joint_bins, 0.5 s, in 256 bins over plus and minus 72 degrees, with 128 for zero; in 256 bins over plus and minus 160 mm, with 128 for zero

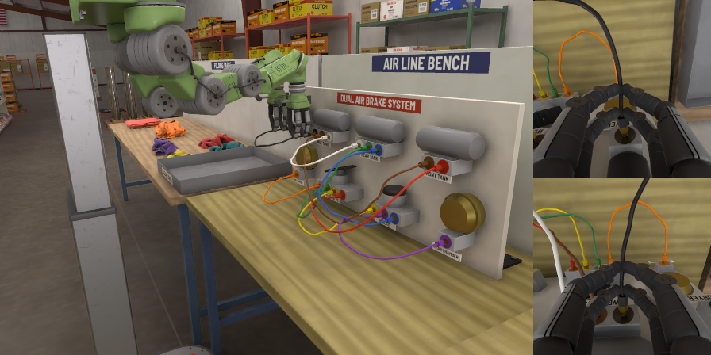R joints -28 47 40 17 45 -129 -13, 617 85 1088, 3 0 -100, 4 100 0, 0, tips 19 -7 148, 18 7 148, -18 8 149, -18 -9 149. L joints 6 24 69 16 53 -138 -51, 619 250 1090, 2 0 -100, 15 99 0, 0, tips 19 5 148, 18 -9 148, -18 -10 149, -18 8 149. Torso joints 800. Base. Camera -132 -1198 1360, 41 87 -28, 90 -44 -4

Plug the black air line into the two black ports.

130 146 106 126 122 138 120 0 128 128 128 128 128 128 128 128 128 128 128 128 128 143 111 126 123 134 124 0 128 128 128 128 128 128 128 128 128 128 128 128 128 128 128 128
